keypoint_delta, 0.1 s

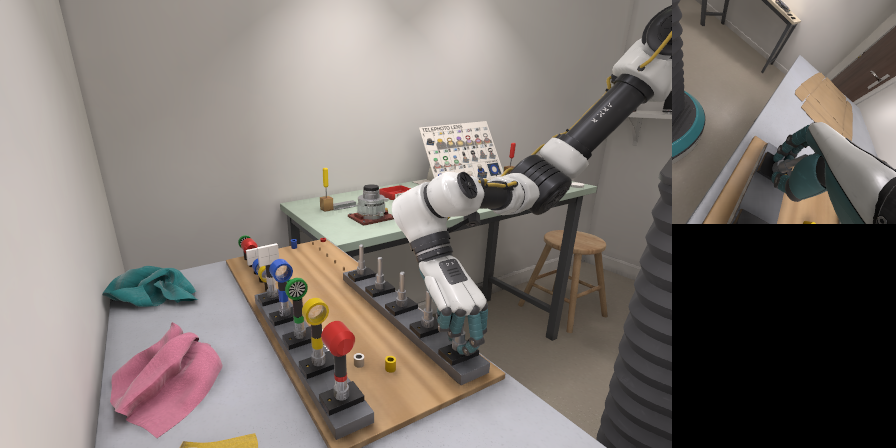R 187 396 531, 0 100 1, 41 1 -91, 13, tips 15 33 124, 25 59 126, 7 62 125, -11 43 56, -22 42 51. Base. Camera 459, -1 34 94, 100 4 0

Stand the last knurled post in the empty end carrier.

R501501501515500487484499508t502515495i498491497m500493497r500500500l500500500 B500500500
